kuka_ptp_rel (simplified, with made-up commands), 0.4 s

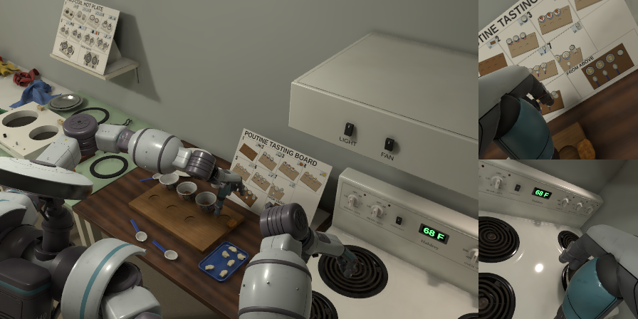R joints 109 122 -55 132 -101 92 -121, 341 -639 327, -1 0 -100, 63 -78 0, 119, tips 21 -14 152, 30 130 154, 6 130 155. L joints 123 13 -96 101 59 -74 79, 699 -210 137, 0 0 -100, -96 27 0, 85, tips 21 14 152, 22 -129 153, 9 -54 92. Torso joints 455. Camera -456 -780 1248, 74 34 -58, 41 -91 -1

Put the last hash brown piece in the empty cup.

R: PTP_REL {A1 -0.03, A2 -0.06, A3 0.07, A4 0.02, A5 0.00, A6 0.07, A7 0.06}
L: PTP_REL {A1 -2.24, A2 3.62, A3 0.90, A4 -0.26, A5 3.42, A6 11.73, A7 -18.42}
L: GRIP(59.4)
L: SET_thumb({thumb_x 0.4, thumb_y -15.7, thumb_z 0.7})
L: SET_index({index_x 0.1, index_y 13.8, index_z 0.9})
